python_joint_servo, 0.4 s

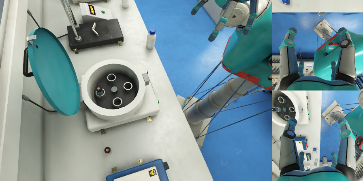R joints 8 132 30 113 -35 100 130, 252 -335 536, 0 0 -100, 0 100 0, 126, tips 0 -73 123, 72 0 123, 0 72 123, -72 0 123. L joints 144 30 -83 74 -36 101 -12, 289 -30 601, 0 0 -100, 0 -100 0, 126, tips 0 73 123, 73 0 123, 0 -73 123, -73 0 123. Torso joints 613. Camera 666 -378 791, -40 -18 -90, -49 87 4
right.servo_j([0.141, 2.309, 0.531, 1.977, -0.609, 1.752, 2.277])
right.gripper.move(0.126)
right.move_thumb(0.000, -0.073, 0.123)
right.move_index(0.072, 0.000, 0.123)
right.move_middle(0.000, 0.072, 0.123)
right.move_ring(-0.072, 0.000, 0.123)
left.servo_j([2.507, 0.532, -1.456, 1.288, -0.626, 1.756, -0.207])
left.gripper.move(0.126)
left.move_thumb(0.000, 0.073, 0.123)
left.move_index(0.073, 0.000, 0.123)
left.move_middle(0.000, -0.073, 0.123)
left.move_ring(-0.073, 0.000, 0.123)
torso.move(0.613)

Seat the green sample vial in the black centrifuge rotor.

right.servo_j([0.168, 2.258, 0.511, 2.041, -0.651, 1.733, 2.292])
right.gripper.move(0.109)
right.move_thumb(0.000, -0.060, 0.123)
right.move_index(0.060, 0.000, 0.123)
right.move_middle(0.000, 0.060, 0.123)
right.move_ring(-0.060, 0.000, 0.123)
left.servo_j([2.507, 0.531, -1.456, 1.287, -0.626, 1.756, -0.207])
